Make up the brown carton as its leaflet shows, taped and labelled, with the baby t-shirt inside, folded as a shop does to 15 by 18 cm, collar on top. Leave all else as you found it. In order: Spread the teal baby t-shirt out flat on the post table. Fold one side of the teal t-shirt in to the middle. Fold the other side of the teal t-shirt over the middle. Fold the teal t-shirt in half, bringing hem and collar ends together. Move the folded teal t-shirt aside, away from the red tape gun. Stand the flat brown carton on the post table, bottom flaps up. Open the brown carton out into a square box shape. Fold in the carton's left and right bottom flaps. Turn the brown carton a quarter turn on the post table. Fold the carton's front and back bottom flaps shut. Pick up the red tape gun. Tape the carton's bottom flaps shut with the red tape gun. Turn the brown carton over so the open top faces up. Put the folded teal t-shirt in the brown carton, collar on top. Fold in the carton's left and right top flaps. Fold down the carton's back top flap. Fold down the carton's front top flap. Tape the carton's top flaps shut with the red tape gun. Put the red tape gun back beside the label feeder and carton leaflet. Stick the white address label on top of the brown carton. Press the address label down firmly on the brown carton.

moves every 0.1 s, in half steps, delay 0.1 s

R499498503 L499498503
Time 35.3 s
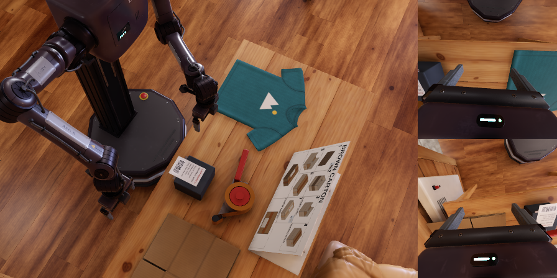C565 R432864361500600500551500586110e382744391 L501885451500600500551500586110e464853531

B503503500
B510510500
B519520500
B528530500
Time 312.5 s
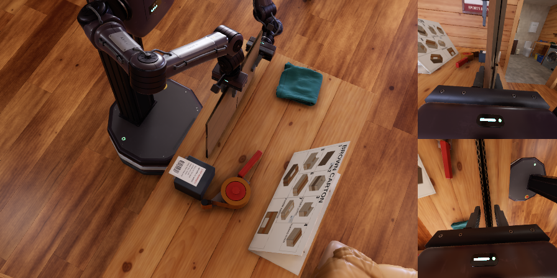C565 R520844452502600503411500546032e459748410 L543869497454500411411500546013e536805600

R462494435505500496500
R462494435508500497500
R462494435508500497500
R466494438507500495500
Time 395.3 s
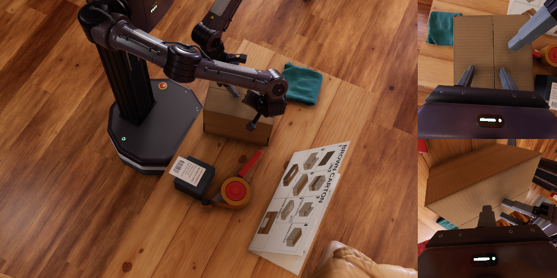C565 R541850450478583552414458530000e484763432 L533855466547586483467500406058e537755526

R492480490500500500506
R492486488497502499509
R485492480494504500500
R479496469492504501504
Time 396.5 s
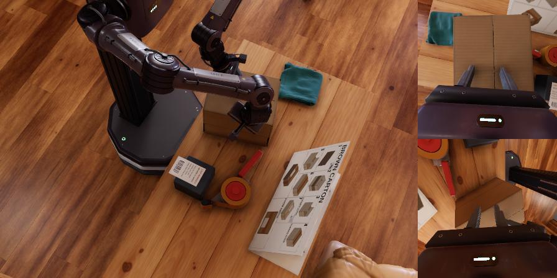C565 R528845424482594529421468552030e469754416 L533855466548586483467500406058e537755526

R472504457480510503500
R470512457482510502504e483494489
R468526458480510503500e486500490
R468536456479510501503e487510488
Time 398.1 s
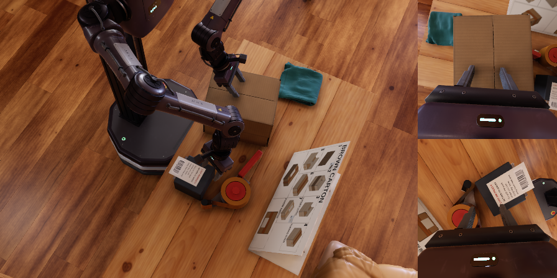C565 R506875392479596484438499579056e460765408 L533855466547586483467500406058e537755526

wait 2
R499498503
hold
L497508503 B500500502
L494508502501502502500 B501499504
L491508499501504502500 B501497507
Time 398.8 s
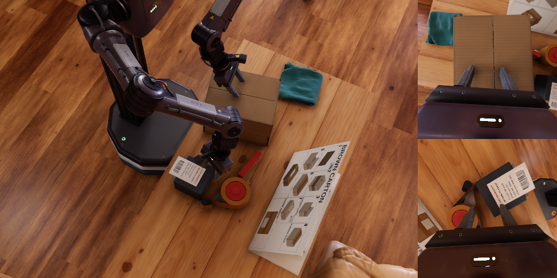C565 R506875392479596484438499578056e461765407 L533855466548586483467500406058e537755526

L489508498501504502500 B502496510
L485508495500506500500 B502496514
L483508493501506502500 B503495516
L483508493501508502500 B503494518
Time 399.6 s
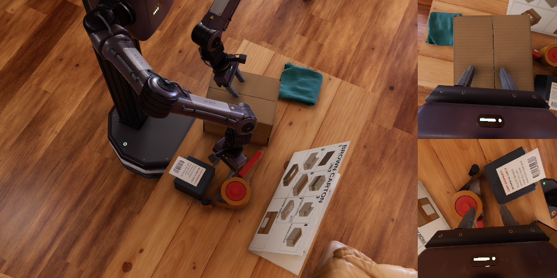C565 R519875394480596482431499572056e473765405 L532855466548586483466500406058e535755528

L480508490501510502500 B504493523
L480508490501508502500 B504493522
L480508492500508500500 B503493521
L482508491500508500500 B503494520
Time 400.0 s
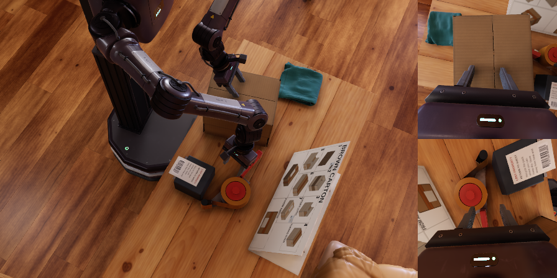C565 R528875397482596481426499567056e481765405 L532855466547586483466500406058e534755529

L483508493503508501500 B503494518
L483508495501506502500 B503495516
L486508496501506502500 B503495514
L489508498 B502496511
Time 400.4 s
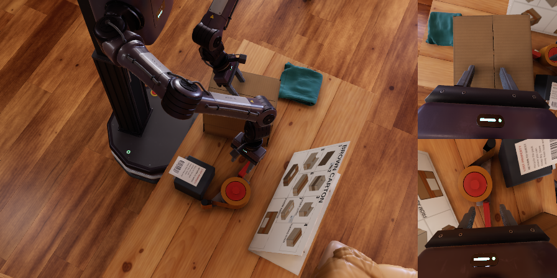C565 R535875399483596480422499563056e487765405 L532855466548586483466500406058e533756530

L491508499501504502500 B501497509
L494508500 B501499506
hold
hold
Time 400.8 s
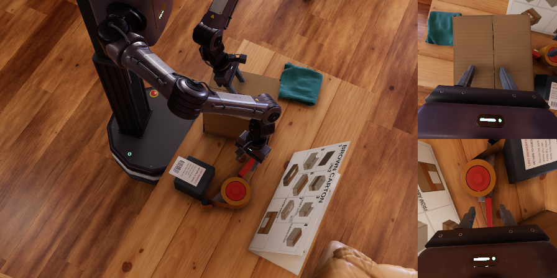C565 R538875401483596479421499561056e490765405 L532855466547587483466500406058e532756531

hold
hold
R499502503 L499498503500500500500
R499506503500500500497
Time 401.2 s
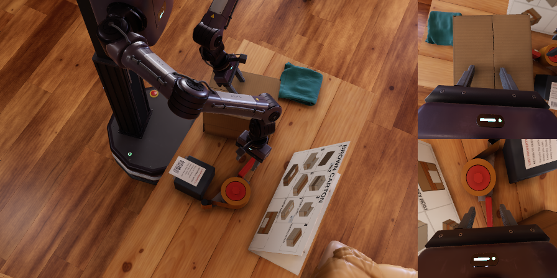C565 R538875401483596479421499561056e490765405 L532855466547587483466500406058e532756531

R499514503 L499502503
R499520503
R499526503
R499530503500500500497e504538505
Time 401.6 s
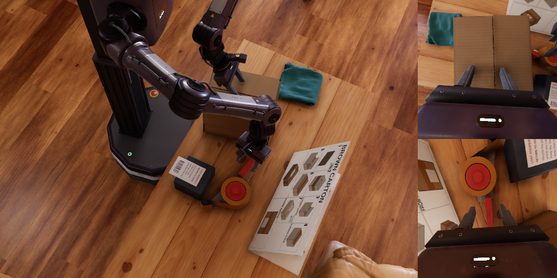C565 R538879401483596480421499561053e490767406 L532854466547586483466500406058e532755531

R497534503e504540505
R496538501499502498500e508530510
R499538503e511528513
R501538502499500498497e511538513
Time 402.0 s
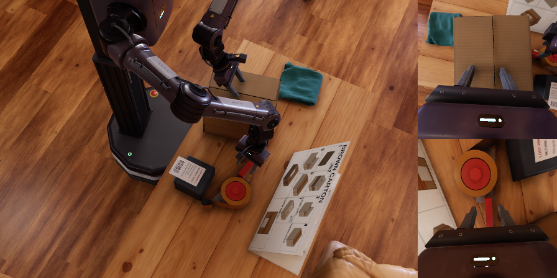C565 R538887401483596480422499562050e491775407 L532854466547586483466500406058e532755531

R499540503
R499538503
R499534504500502500500
R499530503500502500497
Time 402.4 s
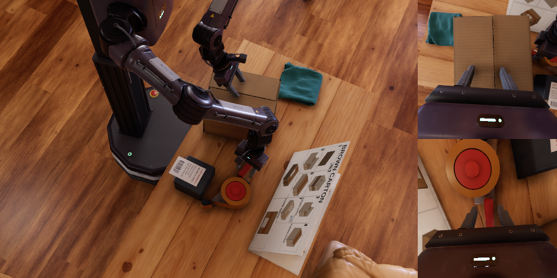C565 R538896401484597480422500562047e493782410 L532854466547586483466500406058e532755531

R499526503
R497522503
R499514503499500498500
R498508501
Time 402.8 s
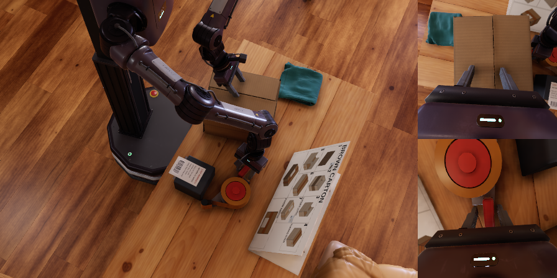C565 R538902401483597480422500563044e493786412 L532854466547586483466500406058e532755531

R499504503
R499500503
hold
hold
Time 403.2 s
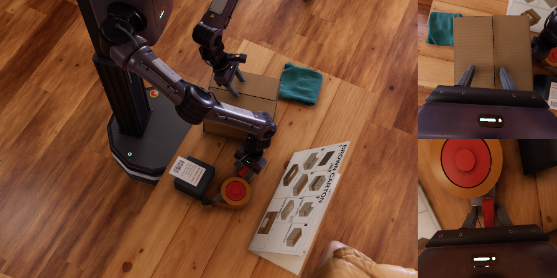C565 R538903401484597480422500563044e493787412 L532854466547586483466500406058e532755531

hold
R499498503500500500490
hold
hold
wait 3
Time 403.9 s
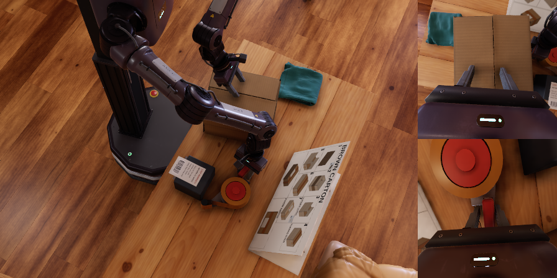C565 R538903401484597480422500563034e493787412 L532854466547586483466500406058e532755531

R498498501500500500491
hold
hold
R499498503500500500492
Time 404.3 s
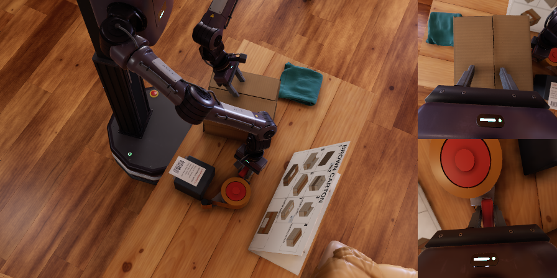C565 R538903401484597480422500563025e493787412 L532854466547586483466500406058e532755531

hold
R499498503
hold
R499498503500500500494
R499498503500500500490
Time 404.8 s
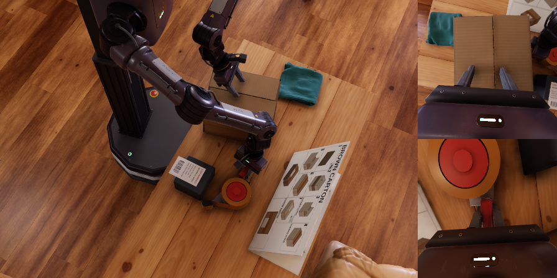C565 R538903401484597480422500563022e493787412 L532854466547586483466500406058e532755531

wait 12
R498496501
R498492501e501502504 Le502502499
R498484501e501494504 L499506503e501500497
R498476501e502484506 Le501498496
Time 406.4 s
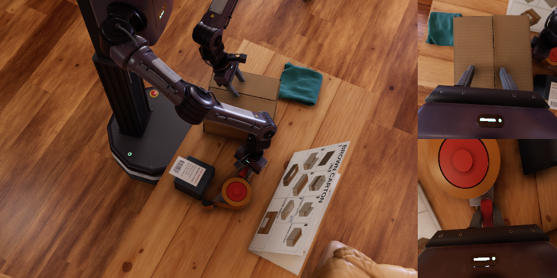C565 R538903401484597481422499563022e493786411 L532854466547587483466500406058e532755530

R496470501e505478509 Le502494495
R497462503496500501500e505472509 Le502492495
R497458503e505468509 L499506504e500490494
R499458503e505466509 Le500490494
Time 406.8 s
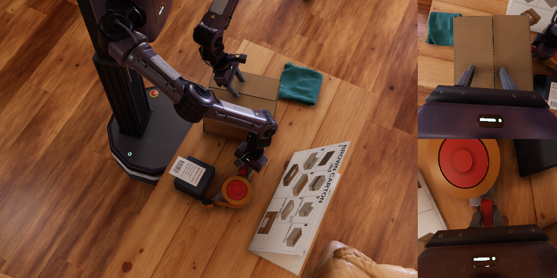C565 R538896401484597481422500563022e493779411 L532854466547586483466500406058e532752529

R498456501e505464507 Le500492494
R498454501496500501500e504464505 Le500492494
R498456501e504466505 Le501494496
R498462501e505472507 Le501494496
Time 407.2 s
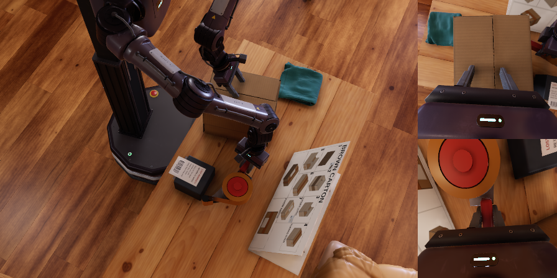C565 R538887401484597480422500563022e493770410 L532854466547586483466500406058e532750527

R496468501e505474509 Le499492496
R497466503e505474509 L499504504e499492496
R499464503e505472509 Le499492496
R499468503e504476511 Le499492496
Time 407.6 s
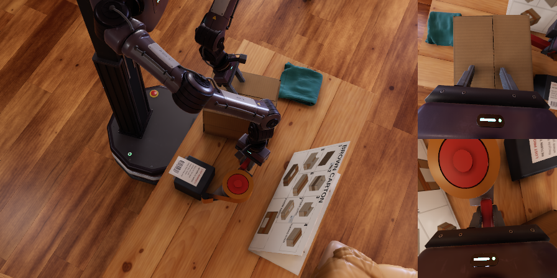C565 R538880401484597480422500563022e492764410 L532854466547586483466500406058e531747526

R499474503e507478514 L499504504e496490495
R497480503e507482514 L499502504e496492495
R498484501e506490511 Le499498498
Re506502511
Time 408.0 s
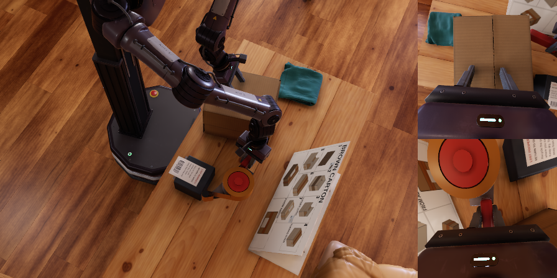C565 R538876401484597480422500563022e493760411 L532854466547586483466500406058e530745525

hold
hold
hold
R497492503 L499504504
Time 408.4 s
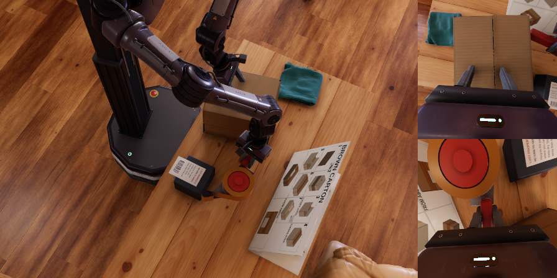C565 R538876401484597480422500563022e493760411 L532854466547586483466500406058e530745525

R499486503498500501500 Le505514509
R501478502500500500500
R503466503502498499500 L499506504e506518511
R503454503504498499500 Le509520514
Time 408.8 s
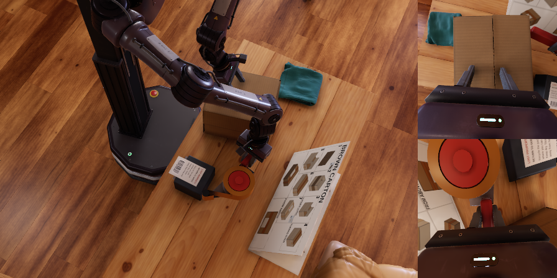C565 R539872401485597481422500562022e492757409 L532854466547586483466500406058e531747526

R506442504505498496500 L499506504
R508434506507498495500 L499506504e503518509
R508428506508498497500 L499506504e505524513
R510426505509498497500 L499508504e506518513
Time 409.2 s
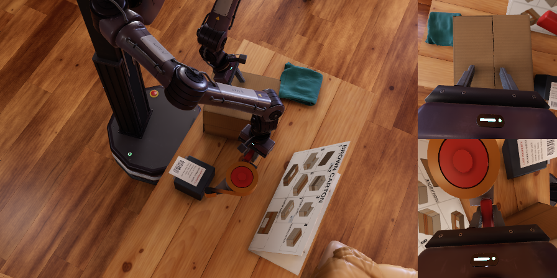C565 R541859402488599488421498561022e488749403 L532855465548586483466500406058e532750528

R513426506509498495500 Le503514508
R513428506511496494500
R512434509511496496500
R513438508513498494500
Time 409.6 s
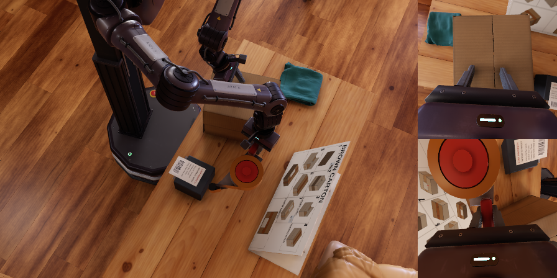C565 R544844403493600497419496559022e483741398 L532855465548586483466500406058e532752529

R516444509513496494500e488474489
R517446511514496493500e488476491
R522446514518494492500e492484494
R523446517521494488500e489488493
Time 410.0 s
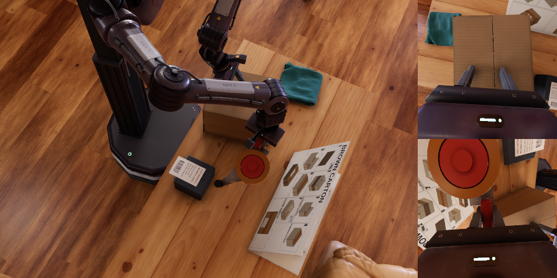C565 R547834405498600508418494556022e479737396 L532855465547586483466500406058e532752529

R526448521523494488500
R529448524527494486500
R530448526529492486500
R531448527529492486500
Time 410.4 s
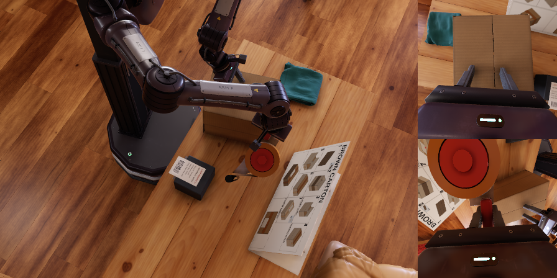C565 R554822410509594532413491549022e476736394 L532855465548586483466500406058e532751529

R531450529528492484500
R531454529530492483500
R530458530531494485500
R530462532529494486500
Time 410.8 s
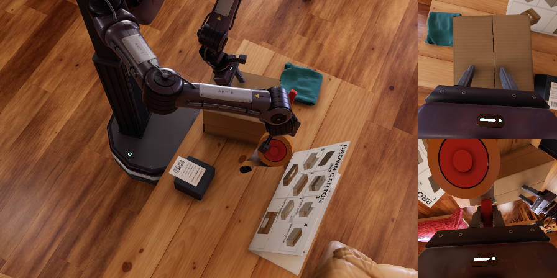C565 R562813416517582554410491542022e476737394 L532855465547586483466500406058e532751529

R530468532526492484500
R528474533527492486500
R527478535527494486500
R528480537527494486500
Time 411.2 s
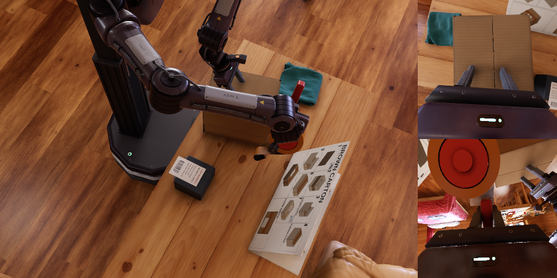C565 R569807422521566572407492535022e480741396 L532855465547586483466500406058e532751529

R529482541526494484500
R532482544528494484500e527528522
R530482544529494486500
R530482544527494486500
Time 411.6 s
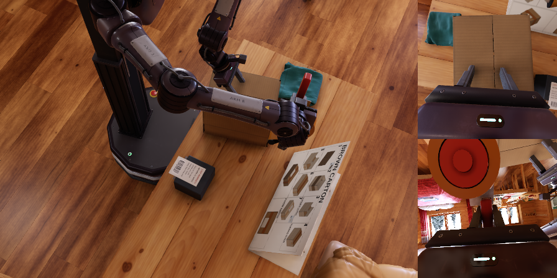C565 R576804431524546586404496529022e485747401 L532855465547586483466500406058e532752529

R528484545525494487500
R526488544521494488500
R522490539514496493500
R517492536509498495500
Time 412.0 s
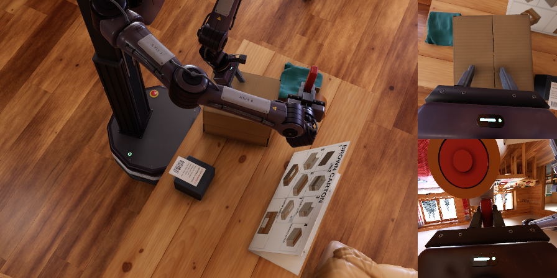C565 R582802440523529593403499524022e491753408 L532855465547586483466500406058e532752529

R512496534
R506504534
R501508534
R497512535
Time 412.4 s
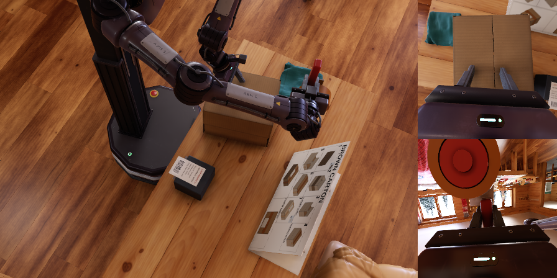C565 R585803446523527594403500524022e493754410 L532855465547586483466500406058e532752529

R495516534
R494520532
R491518524
R490516520502500499500
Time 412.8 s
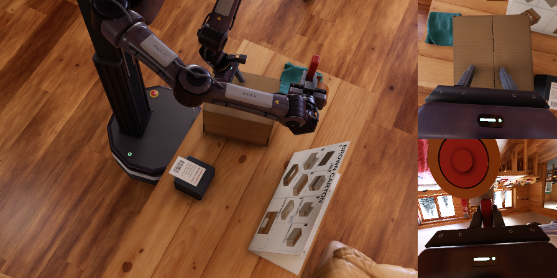C565 R584808453523527594403500524022e492758410 L532855465547586483466500406058e532752529

R492518513
R493520509
R492522507
R492524507
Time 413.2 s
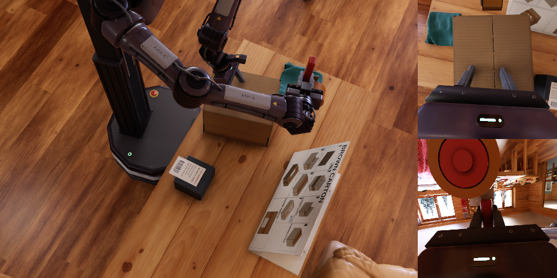C565 R583813454523526594403499524022e492761411 L532855465547586483466500406058e532752529

R493524509
R493524509
R494520506
R493516505
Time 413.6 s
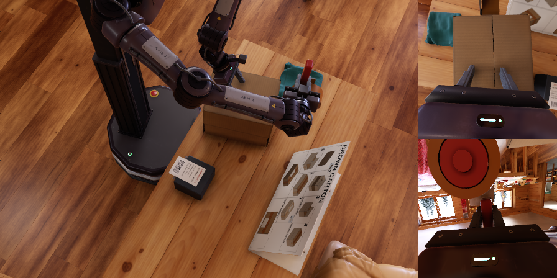C565 R582819455523526594403499524022e492764412 L532855465547586483466500406058e532752529

R493510505501500497500
R495506504
hold
R497498503
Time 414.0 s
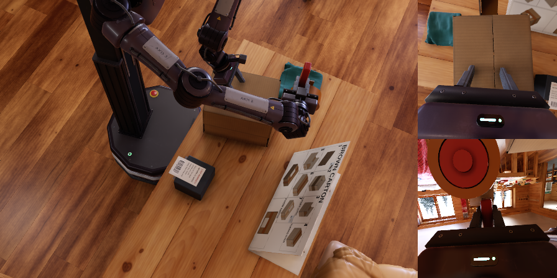C565 R582821455523526594403500524022e492765413 L532855465547586483466500406058e532752529

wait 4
R496494506
hold
hold
hold
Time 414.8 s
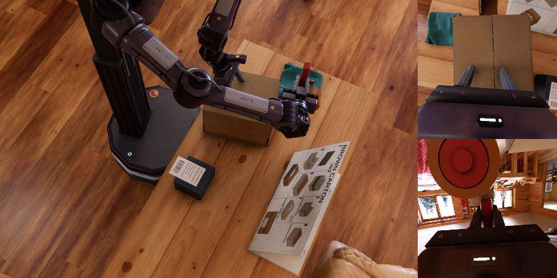C565 R582821456523526594403500524022e492765413 L532855465547586483466500406058e532752529

hold
R495498504
R491496505
R489496504
R489496504
R490498501
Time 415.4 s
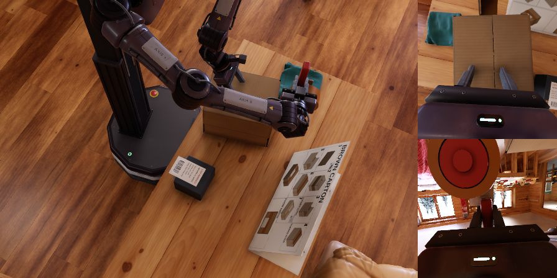C565 R581821456523526594403500524022e491765411 L532855465547586483466500406058e532752529

R489496504
R487496505
R487498505
R489498504
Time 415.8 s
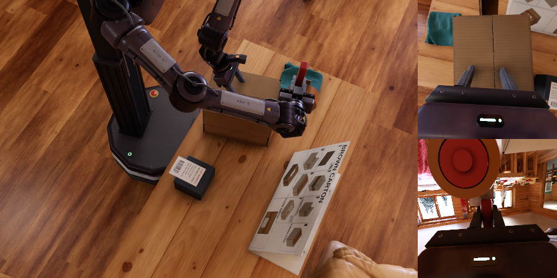C565 R579821456523526594403500524022e489766409 L532855465547586483466500406058e532752529

R491496505
R491496503
R491498503
hold
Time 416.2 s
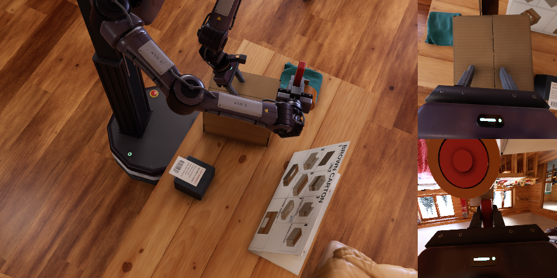C565 R578821456523526594403502524022e487766408 L532855465547586483466500406058e532752529

hold
R493496505
hold
hold
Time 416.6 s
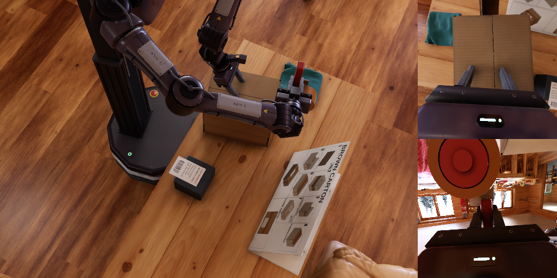C565 R577821456524526594403502524022e487766407 L532855465547586483466500406058e532752529

hold
R495496504
R495492504
R493490505
R493488505
R493488505
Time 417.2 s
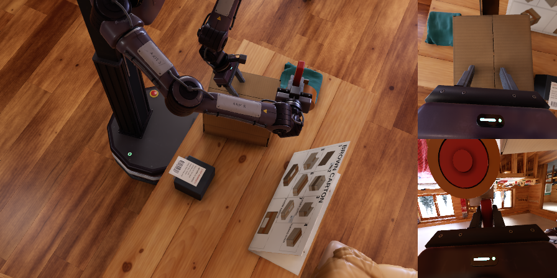C565 R577820456524526594403502524022e486766407 L532855465547586483466500406058e532752529

R495488504
R495490504
R493490505
R493490505
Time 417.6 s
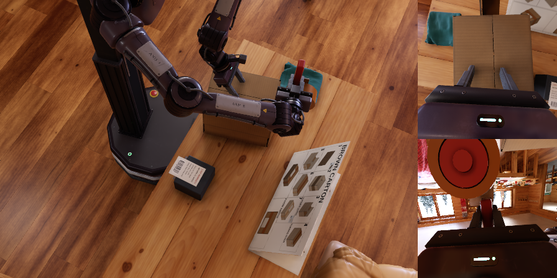C565 R577818456524526594403502524022e486765406 L532855465547586483466500406058e532752529

R493492505
R495492504
hold
hold
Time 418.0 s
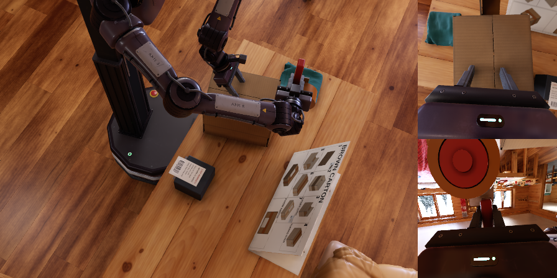C565 R577817456524526594403502524022e485765405 L532855465547586483466500406058e532752529

hold
R498498505
R501498504
R505500502502500506500
R509500501502500506500
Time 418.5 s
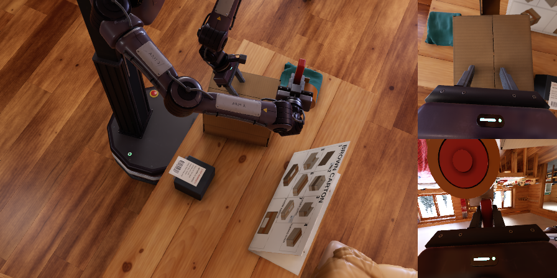C565 R578817456523526594403501524022e486765406 L532855465547586483466500406058e532752529

R509502501
R509502501499500503500
R511504500499502504500
R510506499502502506500
